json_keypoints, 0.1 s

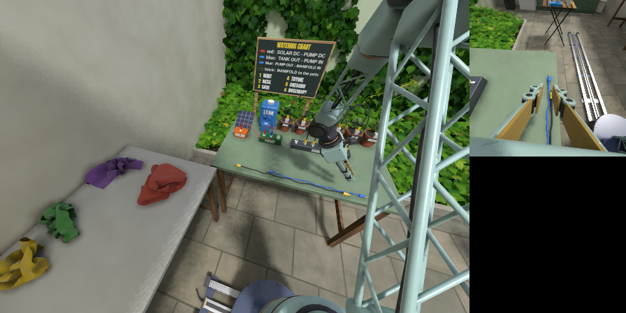R 694 -169 138, -1 -67 -74, -100 7 -5, 26. Base. Camera 56 235 782, 65 22 -73, 31 -95 0
{"arm": {"points": [695.7, -87.9, 226.5, 716.8, -170.4, 139.0, 671.3, -167.1, 136.8]}, "base": [0.0, 0.0, 0.000]}

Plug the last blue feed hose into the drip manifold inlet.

{"arm": {"points": [691.2, -102.2, 197.5, 711.8, -187.9, 112.9, 666.2, -186.5, 112.7]}, "base": [0.1, -0.2, 0.000]}
